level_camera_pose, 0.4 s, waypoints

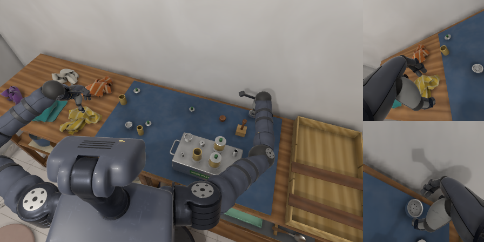R 401 954 777, 0 100 -1, 43 1 90, 61, tips 15 9 124, 23 85 126, 6 85 126, -10 40 66, -22 39 59. L -452 760 657, -1 100 0, -1 0 -100, 59, tips 15 -9 124, 24 -84 125, 6 -84 125, -10 -40 66, -21 -39 59. Base. Camera 1029, -1 81 59, 100 1 0
R600738444500600499543501590061t500500500i500500500m500500500r500500500l500500500 L387690414499600500499500400059t500500500i500500500m500500500r500500500l500500500 B500500500

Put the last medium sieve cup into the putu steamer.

R600741444500600500544500590062t500501500i500499500m500499500 L387690414499600500499500400060
